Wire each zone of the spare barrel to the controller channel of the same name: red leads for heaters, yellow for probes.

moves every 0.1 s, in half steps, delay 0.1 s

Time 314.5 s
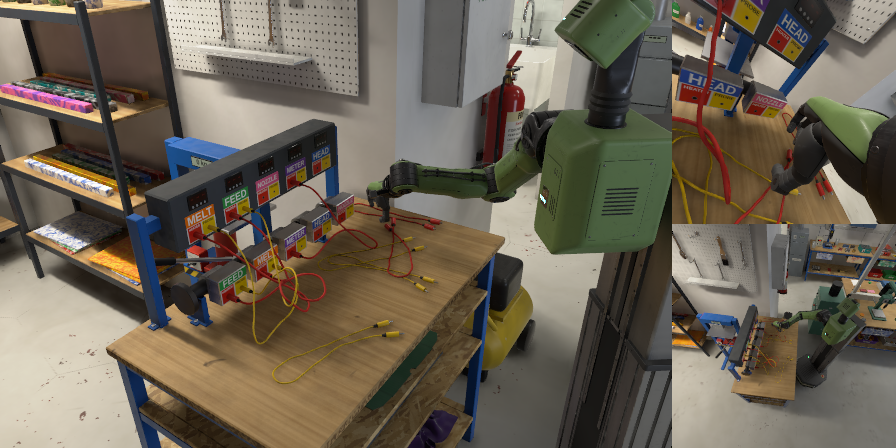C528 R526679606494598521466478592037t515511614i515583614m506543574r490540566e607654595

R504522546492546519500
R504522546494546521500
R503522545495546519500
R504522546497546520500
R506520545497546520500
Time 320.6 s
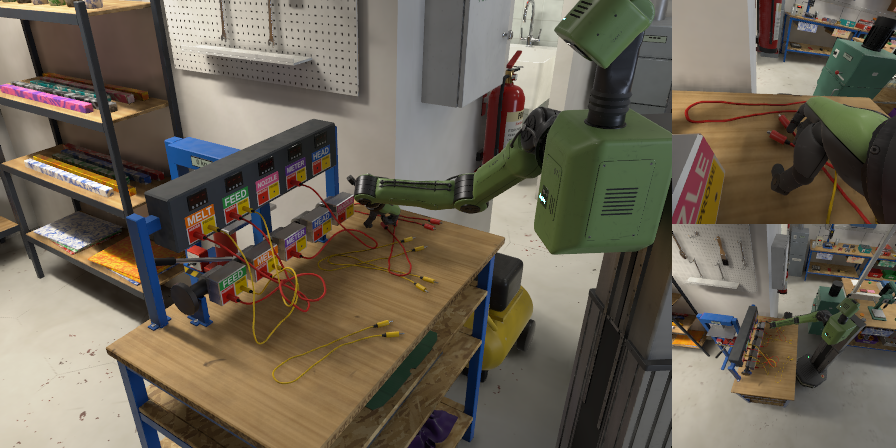C528 R530704636480592532588502548036t515511614i515583614m506543574r490540566e587656587

R502526507494506498500
R500516500
R501504498
R501500498500498500500
hold
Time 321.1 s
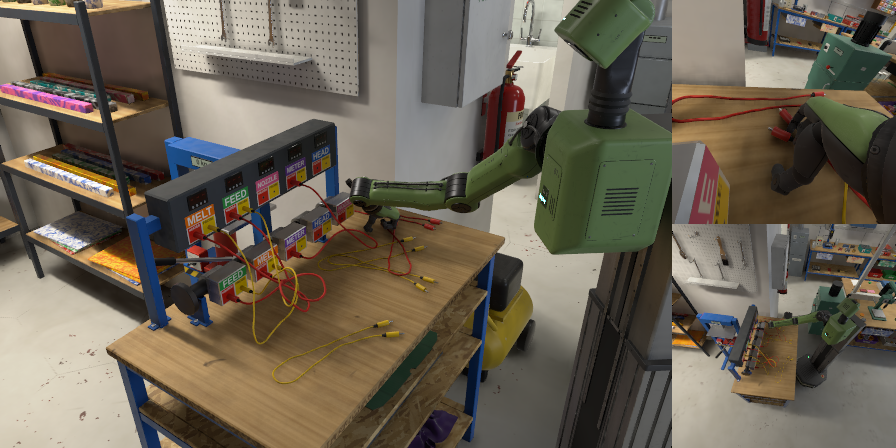C528 R531710639484594529592503540036t515511614i515582614m506543574r490540566e582655586

hold
hold
hold
hold
hold
hold
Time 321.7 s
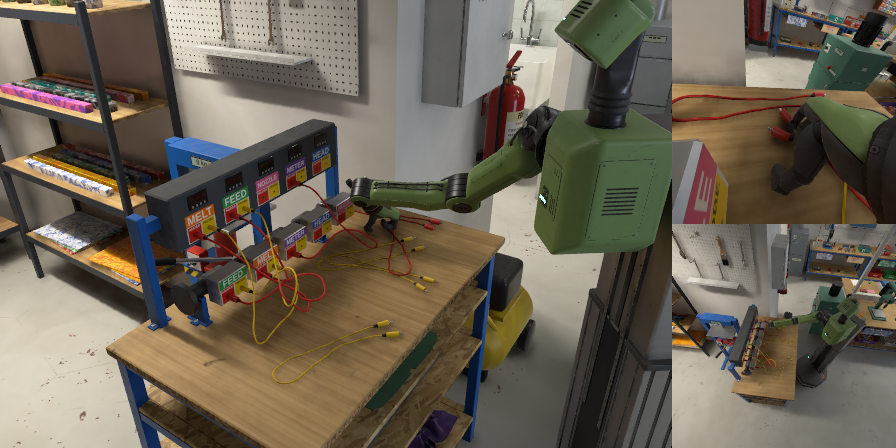C528 R531710639484594529591503541036t515511614i515582614m506543574r490540566e582656586

R500500500
hold
Rt500501497i500498496
Rt501505493i501496493
R500502500498500499500i501496494
R500504500t501504496i501496497
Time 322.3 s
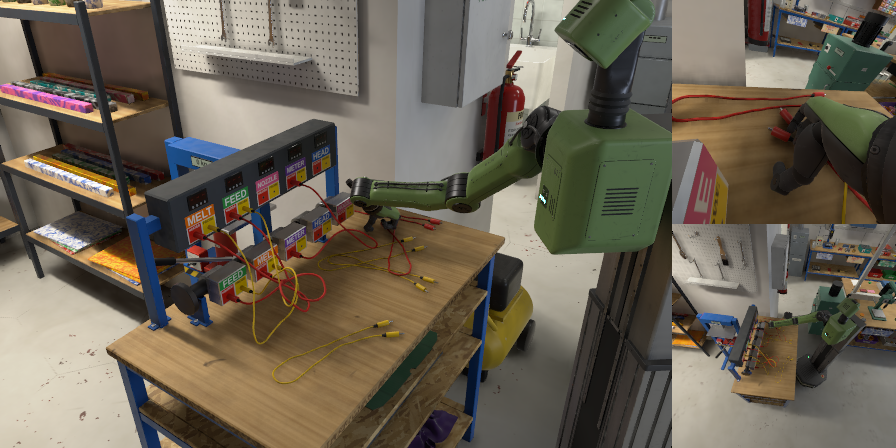C528 R531710639484594529591503541033t515513611i515580611m506543574r490540566e582656586

R500504500t501504498i501496499
R500504500t501505499i501495500
R500504500498500499500t501505500i500501500
R498506499
hold
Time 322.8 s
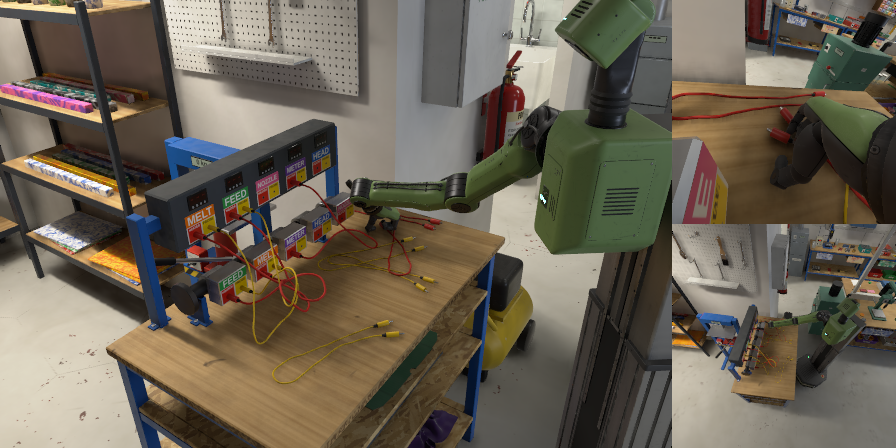C528 R531711639485595528591503541023t516521606i517575607m506543574r490540566e582655585

R500504500t500501500
Rt500501500
R499504502498500499500
R499506502t500497500i500499500
Rt500503499i501493499m500500498r500500498
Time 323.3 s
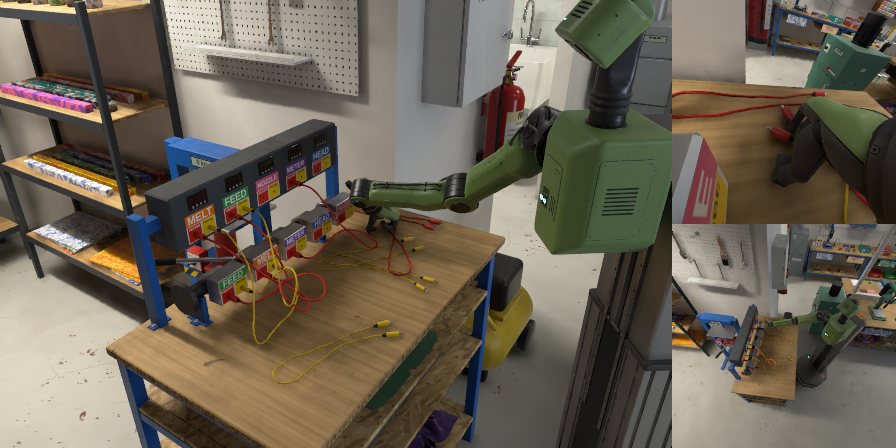C528 R531711639485595527591502541022t517523606i516577607m506543574r490540566e581655585

R497506500t501510497i502487497m500500497r500500497
Rt502517494i503483494m500500497r500500497
Rt501515495i502486495m500500497r500500497
R498486493503500502500t501511497i501491498m500500497r500500497
R497468488506500502500t501509498i501492499m500500497r500500497
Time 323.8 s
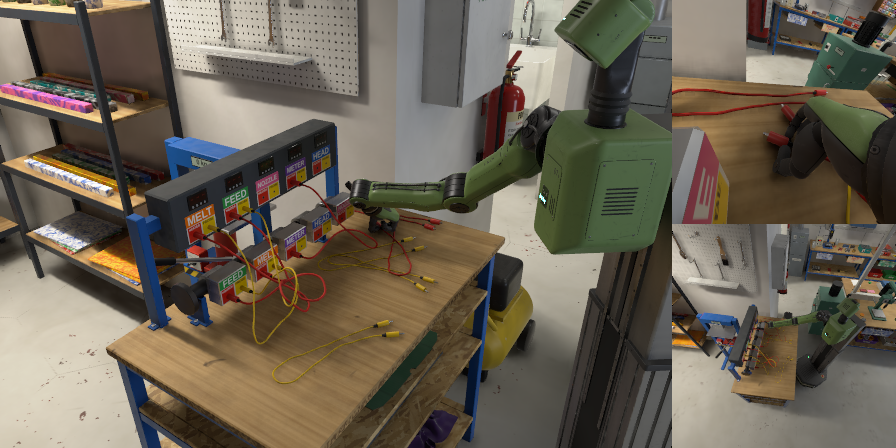C528 R531712639485595527591503541003t518534603i518562604m506543570r490540562e581655585

R497460485508502503500t501510496i501490497m500500497r500500497
R500462484506502502500t501512494i502488494m500500497r500501497
R500476490504500501500t501513493i503486493m500500497
R500490497t501514493m500500497r500501498
Rt501514492i503485493r500501498
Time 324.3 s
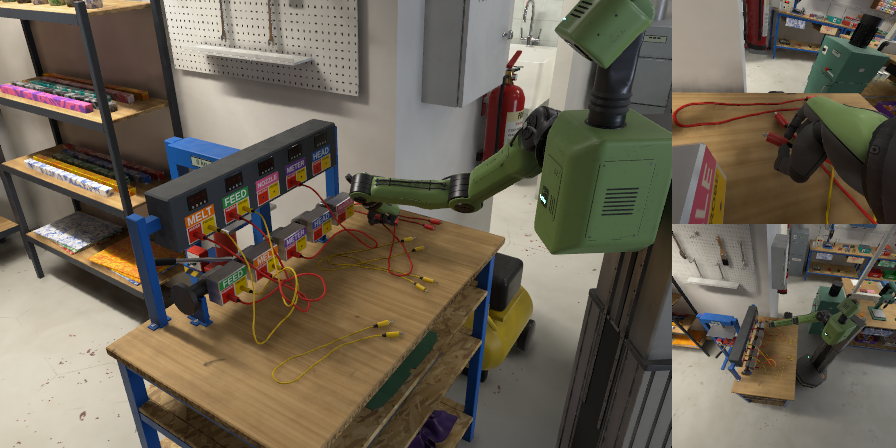C528 R530704636483593532591503541001t518536605i519562606m506544566r490541558e584656586

Ri501485492m500501498
hold
hold
Rt504515491m500501499r500501500
hold
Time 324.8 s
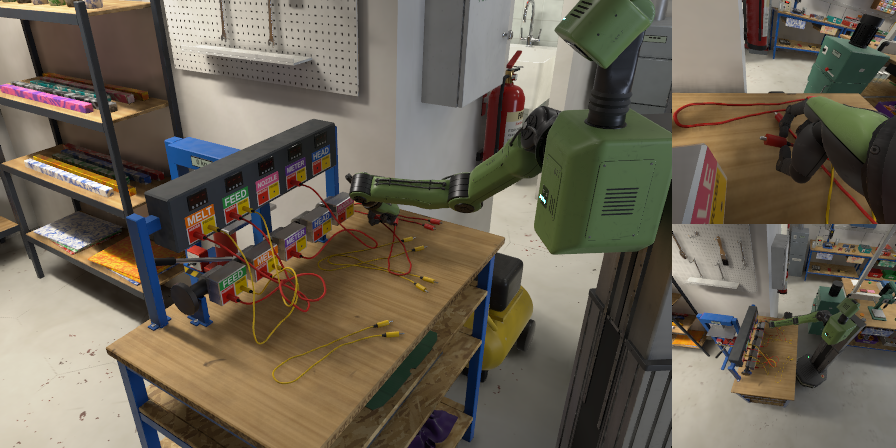C528 R530704636483593532591503540001t516536606i526560607m506545563r490542556e584656586

R502512494500492500500
R503528490498480499500t505515490i495486491
R504536485497474498500
R503534487497476498500
R502524491498484499500
